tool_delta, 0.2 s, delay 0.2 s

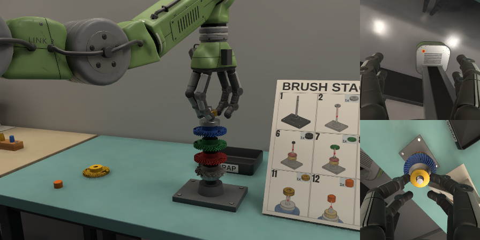R 69 153 720, 0 100 0, 86 0 51, 31, tips 18 -23 146, 18 24 146, -18 22 146, -18 -22 146. L -663 193 651, 0 100 0, 99 0 -11, 126, tips 18 74 147, 18 -74 147, -18 -74 147, -18 74 147. Base. Camera 360, -1 23 97, 100 4 0

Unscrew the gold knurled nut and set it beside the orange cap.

R506514500501500407481t500525490i500467485m500471488r500529488 L500500500 B500500500
